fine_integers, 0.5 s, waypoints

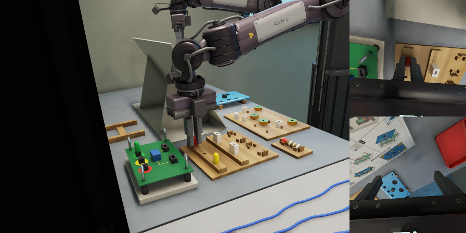R 429 -111 212, 0 0 -100, 0 -100 0, 110. L 372 358 36, -1 0 -100, -86 -50 1, 10. Base. Camera 334 938 322, 13 -93 -36, -99 -10 -9
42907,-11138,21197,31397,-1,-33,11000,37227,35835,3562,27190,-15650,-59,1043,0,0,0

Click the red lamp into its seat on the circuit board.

42912,-11139,21190,31399,-1,-23,11000,37427,36143,8919,28132,-13883,-32,0,6,-1,-2
